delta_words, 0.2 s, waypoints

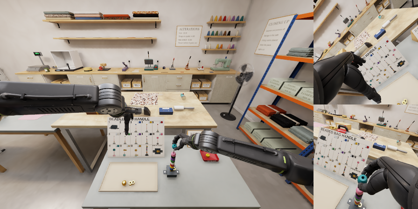R 99 473 367, -50 86 -1, -2 0 100, 19, tips 14 24 104, 20 56 105, 5 55 105, -8 36 47, -18 35 42. L -123 312 355, 0 100 0, 2 0 -100, 81, tips 13 10 103, 18 -89 104, 3 -90 105, -11 -90 102, -24 -88 86. Base. Camera 736, 0 51 86, 100 0 0

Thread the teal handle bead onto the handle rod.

R down 4 near 1 close 15t501513496i499492497m500493497r500500500l500500500 L right 0 tipaway 0 B500500500
